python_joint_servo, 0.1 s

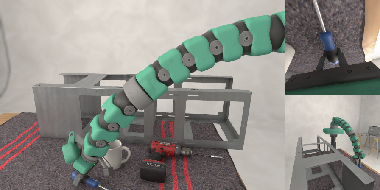R joints 20 33 -12 8 -28 9 41, 816 -58 747, 44 -12 -89, 26 97 0, 29. Torso joints 476. Camera 520 536 1257, 12 -95 -30, -99 -12 0
arm.servo_j([0.342, 0.584, -0.207, 0.134, -0.492, 0.156, 0.709])
arm.gripper.move(0.029)
torso.move(0.476)

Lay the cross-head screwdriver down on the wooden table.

arm.servo_j([0.338, 0.583, -0.205, 0.135, -0.497, 0.155, 0.716])
arm.gripper.move(0.024)
